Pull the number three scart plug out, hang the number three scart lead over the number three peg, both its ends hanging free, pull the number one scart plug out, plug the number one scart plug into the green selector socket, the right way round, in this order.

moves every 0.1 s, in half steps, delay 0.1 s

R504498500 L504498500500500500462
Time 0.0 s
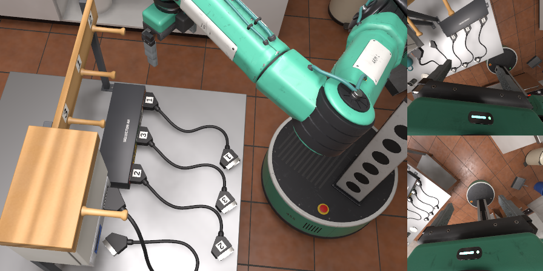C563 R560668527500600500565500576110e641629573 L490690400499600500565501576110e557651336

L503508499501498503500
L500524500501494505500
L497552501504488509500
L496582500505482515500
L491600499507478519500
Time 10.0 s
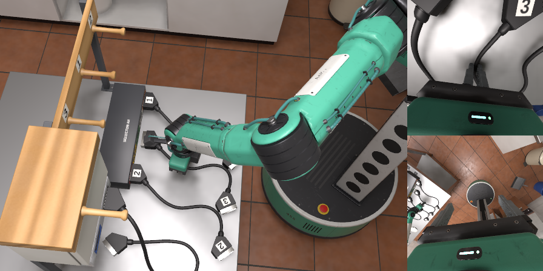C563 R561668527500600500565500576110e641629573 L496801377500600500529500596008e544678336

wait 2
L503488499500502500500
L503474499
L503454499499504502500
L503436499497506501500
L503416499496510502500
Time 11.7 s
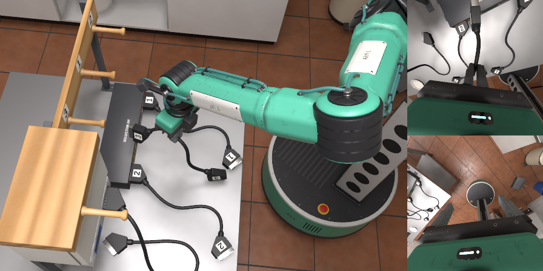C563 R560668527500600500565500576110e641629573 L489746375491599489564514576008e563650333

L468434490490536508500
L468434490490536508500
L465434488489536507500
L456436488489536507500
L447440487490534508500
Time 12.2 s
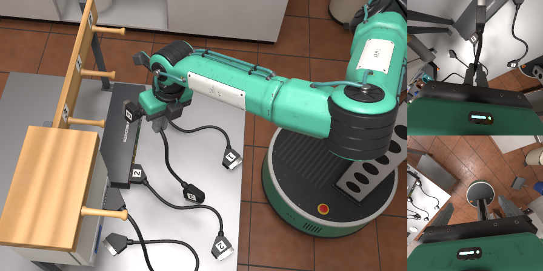C563 R561668527500600500565500576110e641629573 L480729372480597484584525548008e565648333

L435444484490532508500
L429448483491530506500
L432458485492524505500
L443466486492518505500
L461476491495514504500
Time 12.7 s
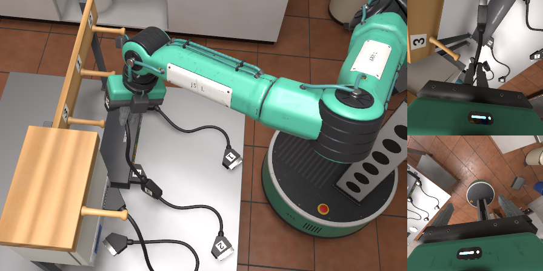C563 R560668527500600500565500576110e641629573 L462716368471594484592532522008e559653334

L478482494498508503500
L492490498
hold
L504498500499500502500
hold
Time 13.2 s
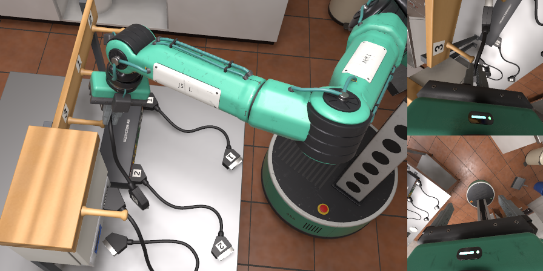C563 R561668527500600500565500576110e641629573 L457713367469593483593534517008e557654334

hold
hold
hold
hold
L497496501
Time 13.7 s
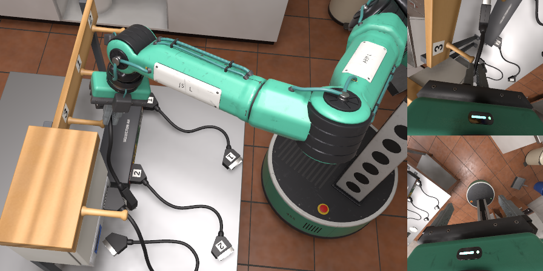C563 R561668527500600500565500576110e641629573 L457714367468593483592534517008e557654334

L489496503
L475496506
L465498507
L459502510
L461502511
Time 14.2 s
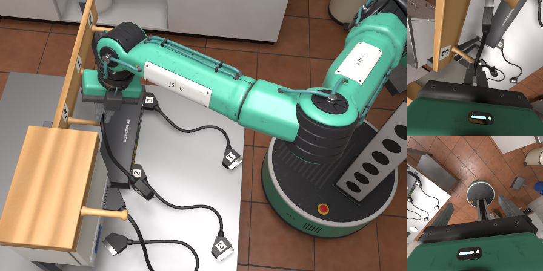C563 R560668527500600500565500576110e641629573 L450714368469593483593534517008e550660337

L470502510
L481500507
L492498505
L500500504
hold
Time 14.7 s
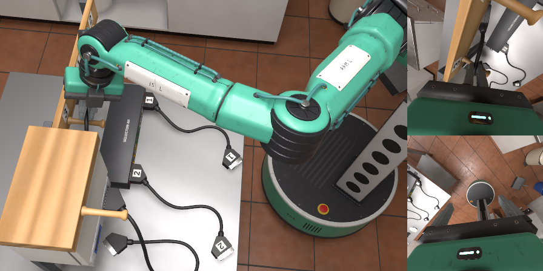C563 R560668527500600500565500576110e641629573 L443715370468593483592534517008e545665339

hold
hold
hold
hold
hold
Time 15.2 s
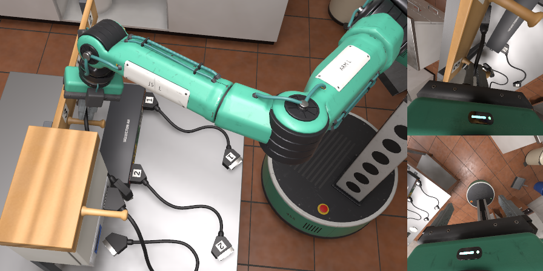C563 R561668527500600500565500576110e641629573 L443715371468593483592534517008e545665339

L507496500
hold
hold
hold
L503496499500500500516
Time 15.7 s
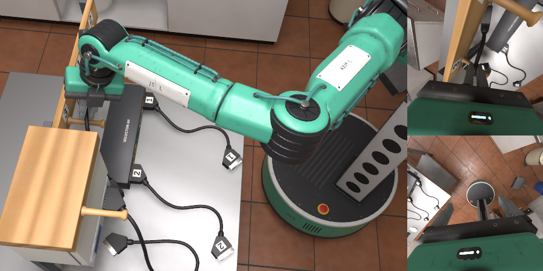C563 R561668527500600500565500576110e641629573 L443715371468593483592534516008e545665339

hold
hold
hold
hold
hold
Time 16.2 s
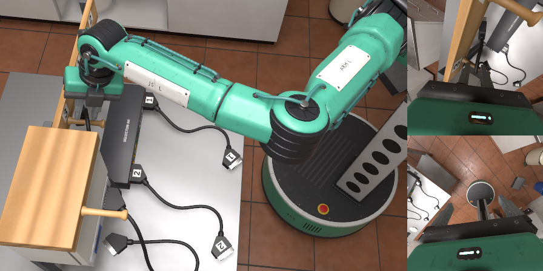C563 R561668527500600500565500576110e641629573 L443715370468593483592534517024e545665339

L508488502
L514476504
L529464506502496501500
L547458507506492501500
L567460513510488503500
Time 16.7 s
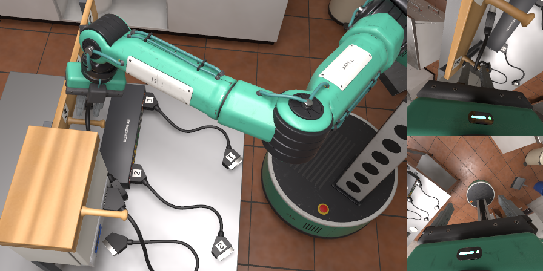C563 R560668527500600500565500576110e641629573 L447710371468593484592534519024e549661337

L582468519511482504500
R504498500 L591488527514476504500
L591508534519472504500
L586524543520470505500
L579534548520468505540
